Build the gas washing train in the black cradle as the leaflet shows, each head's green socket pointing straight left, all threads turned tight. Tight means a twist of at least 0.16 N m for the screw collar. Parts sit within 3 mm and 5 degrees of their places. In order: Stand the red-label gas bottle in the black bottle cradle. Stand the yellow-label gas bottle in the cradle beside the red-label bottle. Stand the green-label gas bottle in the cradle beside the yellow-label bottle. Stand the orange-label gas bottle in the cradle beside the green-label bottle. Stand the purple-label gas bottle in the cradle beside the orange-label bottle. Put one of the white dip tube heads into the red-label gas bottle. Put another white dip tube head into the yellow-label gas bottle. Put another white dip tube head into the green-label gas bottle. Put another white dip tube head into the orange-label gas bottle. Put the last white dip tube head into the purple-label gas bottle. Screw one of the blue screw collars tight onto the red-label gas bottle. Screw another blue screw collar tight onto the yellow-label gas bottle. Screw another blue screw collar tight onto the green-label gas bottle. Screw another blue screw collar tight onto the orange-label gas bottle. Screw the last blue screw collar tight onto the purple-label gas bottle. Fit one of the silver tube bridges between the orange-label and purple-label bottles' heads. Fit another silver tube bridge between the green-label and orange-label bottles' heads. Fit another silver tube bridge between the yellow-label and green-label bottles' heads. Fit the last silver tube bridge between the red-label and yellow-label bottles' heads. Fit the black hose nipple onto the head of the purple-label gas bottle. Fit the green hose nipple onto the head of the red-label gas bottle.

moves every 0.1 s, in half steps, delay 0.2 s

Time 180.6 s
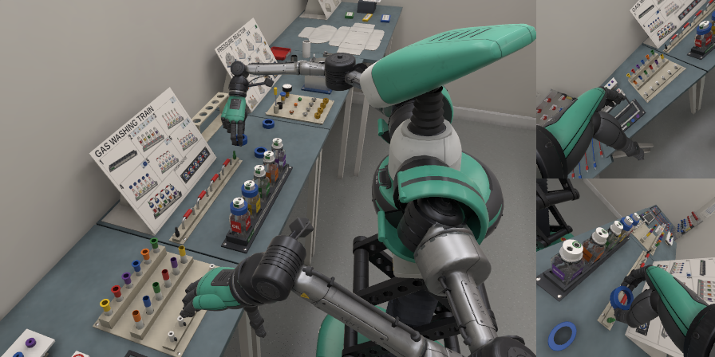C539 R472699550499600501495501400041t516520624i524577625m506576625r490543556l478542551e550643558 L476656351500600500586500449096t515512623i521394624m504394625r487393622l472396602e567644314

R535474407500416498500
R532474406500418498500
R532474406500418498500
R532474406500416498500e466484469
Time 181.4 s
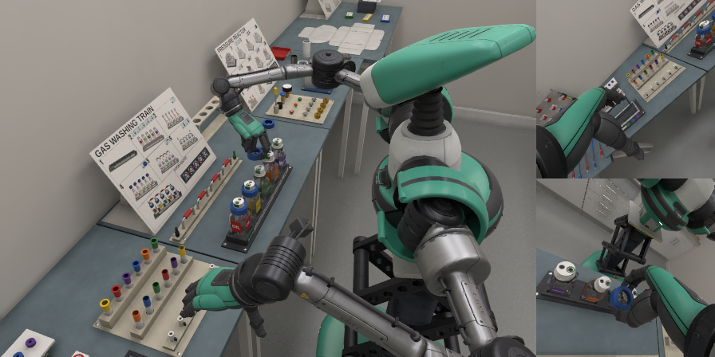C539 R486689513500600500589500454041t516520624i524577625m506576625r490543556l478542551e537636548 L476656351500600500586500449096t515512623i521394624m504394625r487393622l472396602e567644314

R507526486500478500500
R502522500
hold
hold
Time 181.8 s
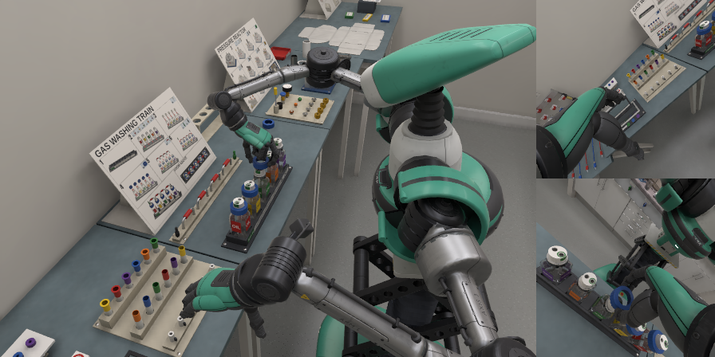C539 R489691505500600500598500481041t516520624i524577625m506576625r490543556l478542551e535635545 L476656351500600500586500449096t515512623i521394624m504394625r487393622l472396602e568644314

hold
hold
hold
hold
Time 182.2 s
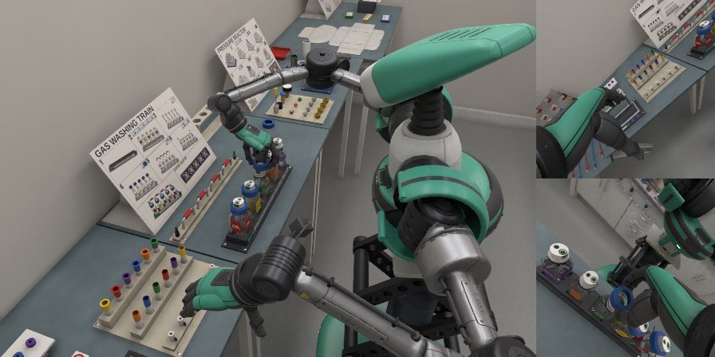C539 R489691505500600500598500481041t516520624i524577625m506576625r490543556l478542551e535635545 L476656351500600500586500449096t515512623i521394624m504394625r487393622l472396602e568644314

R498500500
R496504499
R492506500498500499500
R492510500
R496510501
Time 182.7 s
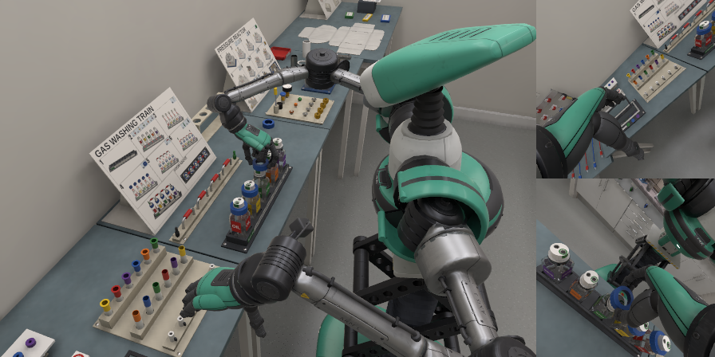C539 R488692506500600500598500481041t516520624i524577625m506576625r490543556l478542551e534636544 L476656351500600500586500449096t515512623i521394624m504394625r487393622l472396602e568644314

R500512500
R502512500
R500512500
R500512500
